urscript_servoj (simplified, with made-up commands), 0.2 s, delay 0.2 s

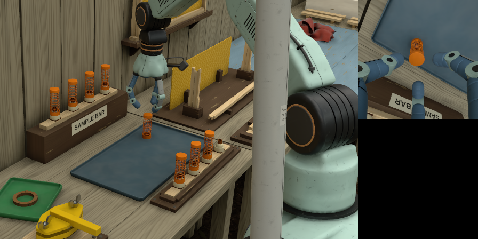R joints 8 42 77 1 54 -122, 579 -79 110, -1 0 -100, -41 91 1, 44, tips 0 -30 147, 26 15 147, -26 15 147. Torso joints 277. Base. Camera -594 898 776, 66 -62 -42, -66 -75 7
servoj([0.1327, 0.7321, 1.3394, 0.0236, 0.9434, -2.1338])
rq_move(177)
set_thumb([0.000, -0.030, 0.147])
set_index([0.026, 0.015, 0.147])
set_middle([-0.026, 0.015, 0.147])
set_torso([0.277])
set_base([0.000, 0.000, 0.0000])

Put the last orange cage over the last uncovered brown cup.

servoj([0.1321, 0.7427, 1.3379, 0.0237, 0.9268, -2.1332])
rq_move(176)
set_index([0.025, 0.015, 0.147])
set_middle([-0.026, 0.014, 0.147])
set_base([0.000, 0.000, -0.0001])
